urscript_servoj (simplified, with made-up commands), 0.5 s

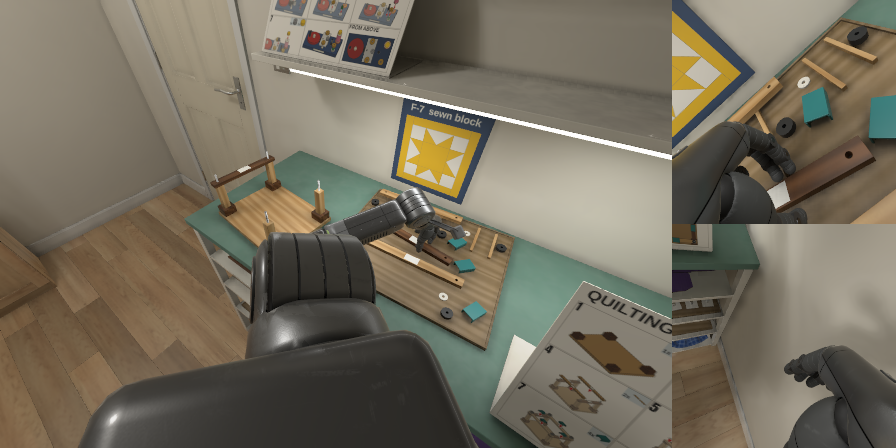R joints 119 101 -112 137 -105 83 -133, 277 -377 204, -25 4 -97, 95 -16 -26, 96, tips 15 -12 123, 21 106 124, 4 106 125, -13 107 122, -28 104 102. L joints -14 43 24 105 26 -71 33, 356 555 32, 0 0 -100, -78 -62 0, 34, tips 15 -22 125, 24 -71 125, 6 -72 126, -10 -40 66, -22 -39 60. Torso joints 365. Base. Head 79 44. Camera 6 81 621, 14 71 -69, 98 -19 0
right: servoj([2.0709, 1.7680, -1.9577, 2.3964, -1.8393, 1.4408, -2.3255])
right: rq_move(0)
right: set_thumb([0.015, -0.012, 0.123])
right: set_index([0.021, 0.106, 0.124])
right: set_middle([0.004, 0.106, 0.125])
right: set_ring([-0.013, 0.107, 0.122])
right: set_little([-0.028, 0.104, 0.102])
left: servoj([-0.2437, 0.7495, 0.4136, 1.8242, 0.4611, -1.2385, 0.5738])
left: rq_move(165)
left: set_thumb([0.015, -0.022, 0.125])
left: set_index([0.024, -0.071, 0.125])
left: set_middle([0.006, -0.072, 0.126])
left: set_ring([-0.010, -0.040, 0.066])
left: set_little([-0.022, -0.039, 0.060])
set_torso([0.365])
set_base([0.000, 0.000, 0.0000])
set_head([1.3786, 0.7640])

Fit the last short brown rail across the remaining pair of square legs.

left: servoj([-0.3287, 0.7915, 0.5354, 1.7910, 0.5885, -1.1952, 0.4494])
left: set_thumb([0.015, -0.023, 0.125])
left: set_little([-0.021, -0.039, 0.060])
set_base([0.000, 0.000, -0.0004])
